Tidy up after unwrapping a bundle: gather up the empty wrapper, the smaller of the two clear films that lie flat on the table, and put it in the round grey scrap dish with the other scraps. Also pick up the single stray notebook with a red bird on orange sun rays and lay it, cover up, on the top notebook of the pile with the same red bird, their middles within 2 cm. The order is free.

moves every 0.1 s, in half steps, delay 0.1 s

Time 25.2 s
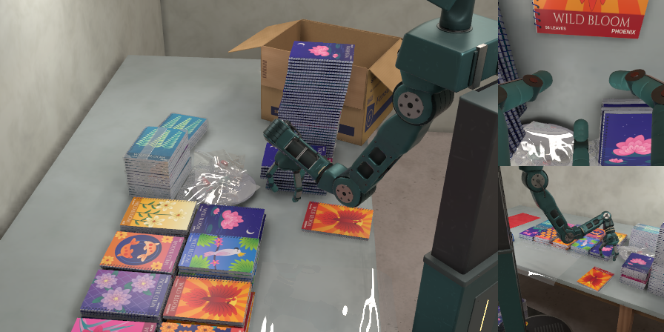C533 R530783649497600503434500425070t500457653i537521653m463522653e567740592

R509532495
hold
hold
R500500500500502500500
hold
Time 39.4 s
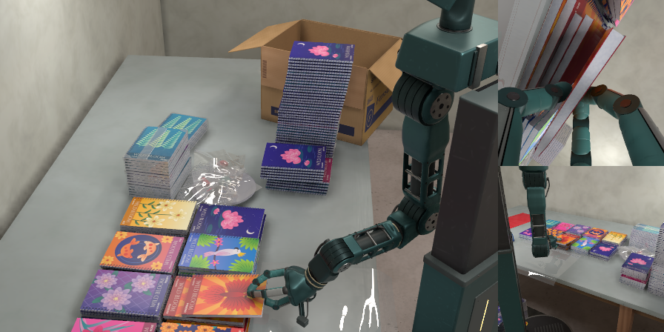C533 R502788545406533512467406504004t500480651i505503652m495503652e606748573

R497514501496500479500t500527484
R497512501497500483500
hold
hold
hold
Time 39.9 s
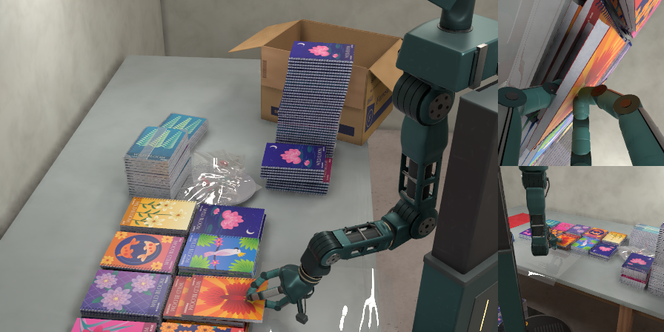C533 R501790545412546511455411506007t500477652i505503652m495503652e603749570

R502508501500500491500i467481468m534480467
Rt500523488i476486479m524486479
Rt500509496i498499494m502499494
Rt500499500i515509500m485508500
Rt500498500i516509501m484509501
Ri517510503m483510503
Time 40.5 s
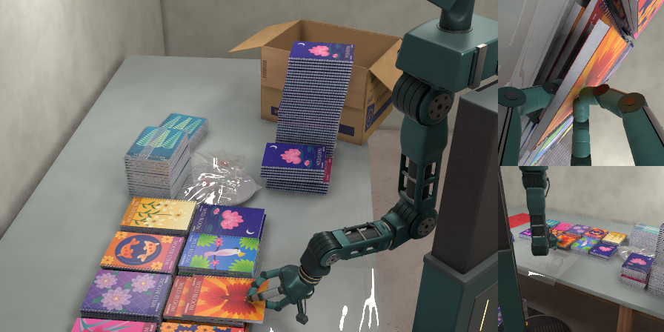C533 R501791545412546511454411506009t500476652i506503650m494504650e603749570

Ri509505502m491505502
Ri503502501m497502501
R503498499
R516498498
R532500497
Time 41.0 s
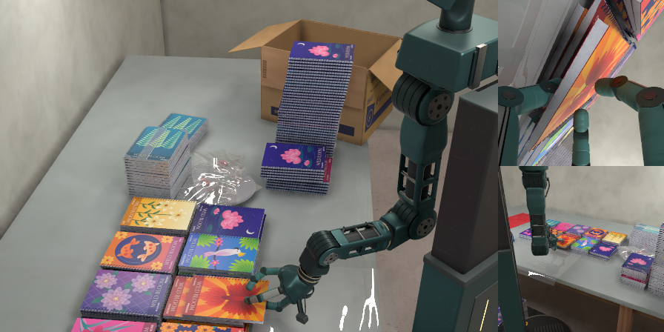C533 R502791545413549511452413506036t500474653i522513652m477513653e602749570

R546500495t500501500
R549498494
R538490493498502495500
R520482496499502488500t500501500
R500480496499500487500
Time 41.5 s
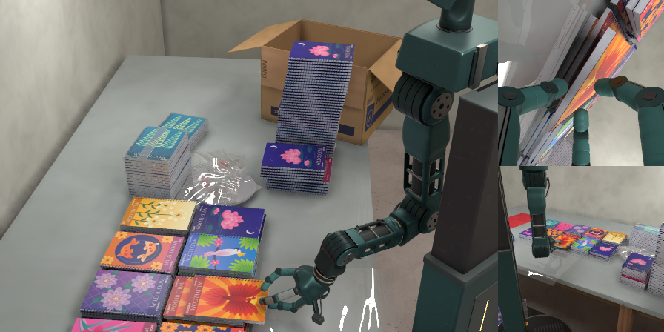C533 R512791544414550511451413507035t500475653i522513652m478513653e608748574

R487486499499500488500
R477494503
R470498504
R467500505
R463498505
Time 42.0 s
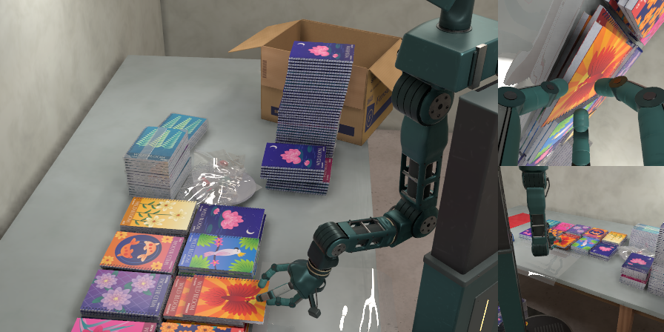C533 R509788544418556511444417508034t500475653i522513652m478513653e603749571

R460500506
R461500504
R466500507
R472500505
R483500503
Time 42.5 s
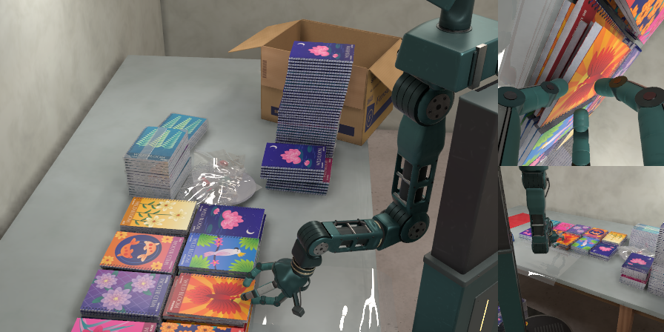C533 R499788545418556511444417508034t500475653i522513652m478513653e596749567

R493500501
hold
hold
R517492497
R536484494501500503500t500499500
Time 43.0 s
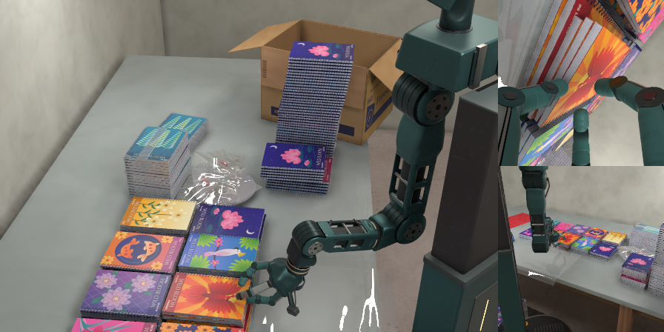C533 R497788545418556511444417508034t500475653i522513652m478513653e595749566

R549474494501500507500
R551468494502500514500t500497500i502501500m498501500
R554460492502500521500t500492500i507504500m493504500
R554456492503500523500t500487500i511507500m489506500
R547460493504500521500t500484500i515508500m485508500
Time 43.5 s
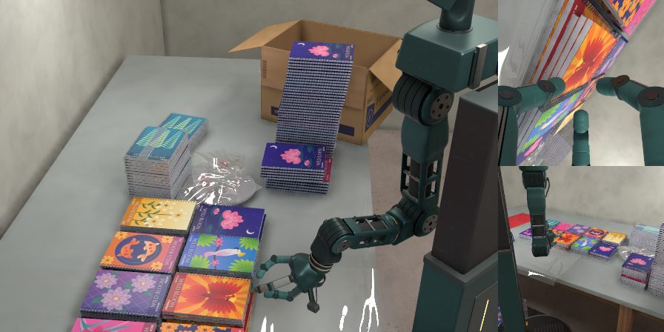C533 R509779543412547512454412507043t500470653i526515652m474515653e605748572

R535470496503500517500t500483500i516509500m484509500
R519484497502500510500t500484500i515509500m485509500
R507494499500500504500
hold
hold
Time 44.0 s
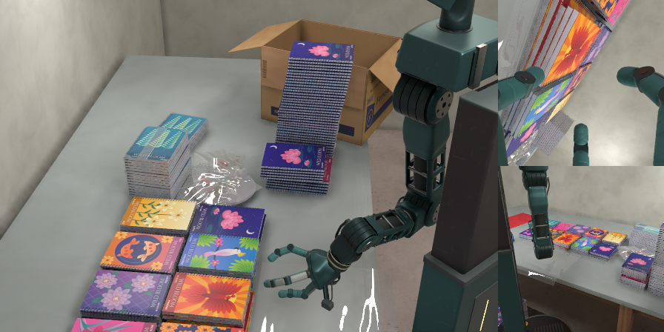C533 R516774543408537513463407505089t500447653i545526653m455526653e611747580

hold
hold
hold
hold
hold
